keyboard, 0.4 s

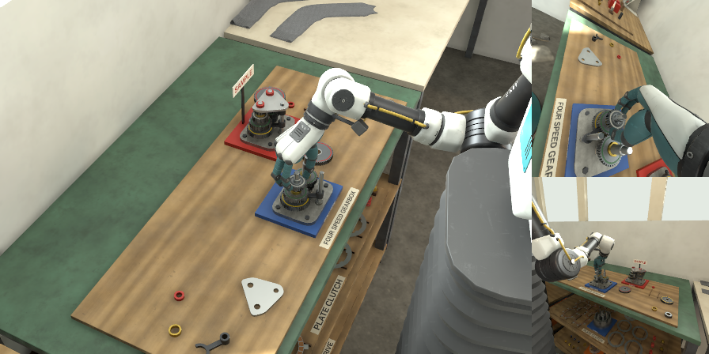R 72 962 965, 0 100 0, -83 0 -56, 34, tips 15 21 124, 24 71 125, 6 70 125, -10 43 56, -22 42 51. Camera 1074, 0 70 71, 100 -1 0

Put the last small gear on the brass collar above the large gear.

> f10 x15
